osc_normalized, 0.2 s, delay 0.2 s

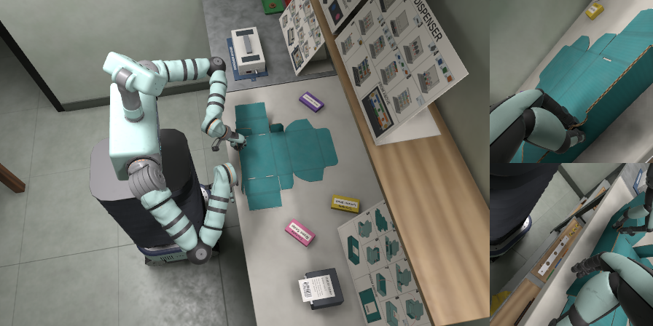R 355 -200 67, 9 -39 -91, 19 91 -37, 81, tips 13 -10 103, 18 89 104, 3 90 105. L 408 11 53, 0 0 -100, -100 3 0, 0, tips 13 -32 104, 18 -41 105, 7 -42 104. Base. Camera 359 -894 1526, 4 49 -87, 99 -15 -4

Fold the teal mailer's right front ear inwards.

[0.095, -0.051, 0.000, 0.006, 0.034, -0.014, -1.00, 0.000, 0.000, 0.000, 0.000, 0.000, 0.000, 0.000, 0.000, 0.000, 0.007, -0.003, -0.015, 0.000, 0.000, 0.000, 1.00, 0.000, 0.000, 0.000, 0.000, 0.000, 0.000, 0.000, 0.000, 0.000, 0.000, 0.000, 0.000]
